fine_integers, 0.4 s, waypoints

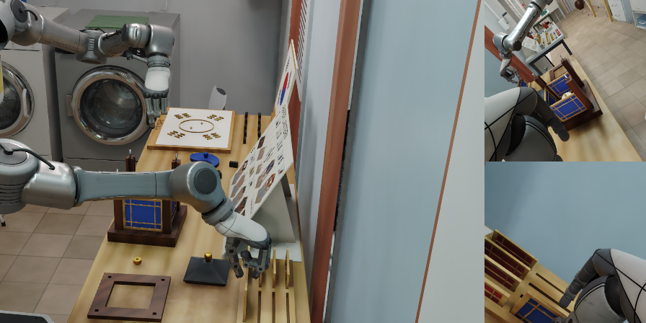R 799 -312 104, 0 0 -100, 100 4 0, 6, tips 16 35 134, 17 66 135, 7 47 80, -11 43 71. L 481 249 202, 0 0 -100, -17 98 0, 17, tips 15 -27 134, 16 -75 136, 7 -46 80, -11 -44 71. Base. Camera 848 -1397 842, -6 91 -41, 100 9 4
79869,-31193,10350,21758,22620,-54,562,1593,3468,13421,1659,6628,13548,720,4672,7960,-1061,4335,7142,48116,24940,20211,-2727,31255,30,1692,1481,-2747,13370,1643,-7473,13550,673,-4644,7995,-1074,-4358,7091,0,0,0

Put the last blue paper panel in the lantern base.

79874,-31188,9470,21736,22624,-112,578,1563,3400,13427,1643,6651,13532,708,4726,7854,-1064,4357,7142,48110,24959,20220,-2726,31257,28,1725,1482,-2613,13360,1596,-7472,13547,661,-4663,7985,-1074,-4346,7037,-48,-10,-1
